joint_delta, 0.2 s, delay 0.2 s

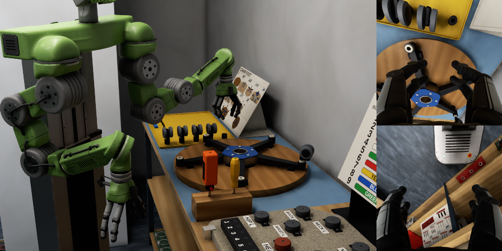R joints -5 -66 70 110 118 150 33, 266 -180 53, 0 0 -100, 0 100 0, 126, tips 18 -74 147, 18 74 147, -18 74 147, -18 -74 147. L joints 76 11 80 22 69 -152 -138, 218 667 157, 8 -4 -100, 61 79 1, 47, tips 18 32 147, 18 -32 146, -18 -31 146, -18 32 147. Torso joints 663. Base. Camera 1048 -1172 782, -46 83 -32, 87 49 -1

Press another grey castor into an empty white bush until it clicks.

R501500500500500500499500 L595556374557484493314500i500500500m500500500r500500500 B500500500
